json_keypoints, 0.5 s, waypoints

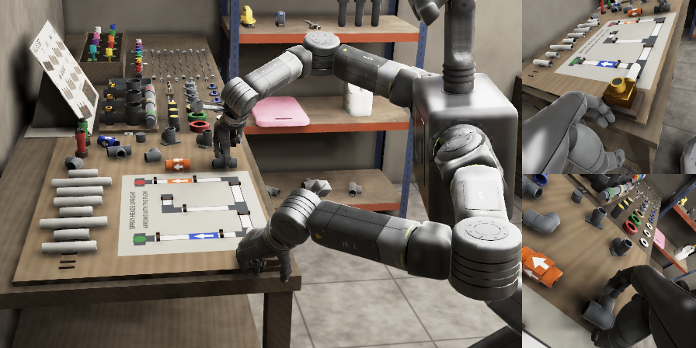R 555 -261 898, 1 0 -100, 32 -95 0, 56, tips 15 11 125, 24 82 126, 6 81 126, -9 40 66, -22 39 60. L 397 287 886, -18 -29 -94, -85 52 0, 42, tips 15 -18 124, 23 -75 125, 6 -75 125, -10 -40 66, -21 -39 60. Base. Camera 347 1459 1571, 6 -92 -38, -100 -7 2
{"right": {"points": [554.0, -261.8, 1018.0, 542.5, -225.4, 898.1, 567.1, -297.2, 897.9], "thumb": [14.8, 10.7, 124.7], "index": [23.9, 82.1, 125.7], "middle": [6.3, 81.1, 125.7], "ring": [-9.5, 40.2, 65.8], "little": [-21.6, 39.0, 59.6]}, "left": {"points": [418.5, 321.8, 999.2, 370.7, 303.5, 886.2, 423.8, 270.8, 886.3], "thumb": [15.1, -17.9, 124.2], "index": [23.4, -75.4, 125.0], "middle": [6.0, -75.0, 125.3], "ring": [-9.8, -40.0, 66.3], "little": [-21.2, -39.2, 59.8]}, "base": [0.0, 0.0, 0.000]}

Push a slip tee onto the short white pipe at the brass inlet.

{"right": {"points": [553.0, -261.5, 1009.2, 546.7, -239.8, 889.2, 561.1, -282.0, 889.1], "thumb": [16.6, 36.4, 119.8], "index": [23.0, 62.7, 122.9], "middle": [6.3, 63.5, 121.7], "ring": [-10.5, 40.2, 64.9], "little": [-20.6, 39.1, 58.6]}, "left": {"points": [418.2, 321.7, 999.4, 370.4, 303.3, 886.5, 423.5, 270.6, 886.6], "thumb": [15.3, -17.8, 124.4], "index": [23.6, -76.1, 125.4], "middle": [6.0, -75.2, 125.3], "ring": [-9.9, -40.4, 66.2], "little": [-20.5, -38.7, 59.8]}}
